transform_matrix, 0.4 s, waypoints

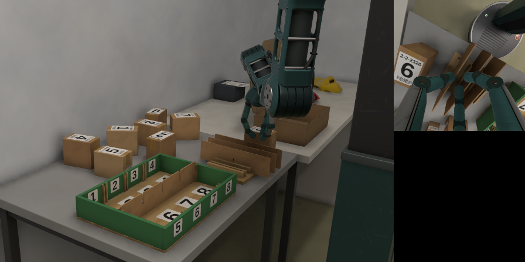R 263 -280 906, 0 0 -100, 2 100 0, 20, tips 0 -18 152, 16 9 152, -16 9 152. Base. Camera -235 879 1333, 50 -80 -32, -84 -54 4
matrix: -1.000 0.023 0.002 0.263 0.023 1.000 -0.004 -0.280 -0.002 -0.004 -1.000 0.906; gripper: 0.020; thumb: 0.000 -0.018 0.152; index: 0.016 0.009 0.152; middle: -0.016 0.009 0.152
base: 0.000 0.000 0.000

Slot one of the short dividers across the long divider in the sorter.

matrix: -1.000 0.029 0.003 0.263 0.029 1.000 -0.005 -0.280 -0.003 -0.005 -1.000 0.873; gripper: 0.015; thumb: 0.000 -0.015 0.152; index: 0.013 0.007 0.152; middle: -0.013 0.007 0.152
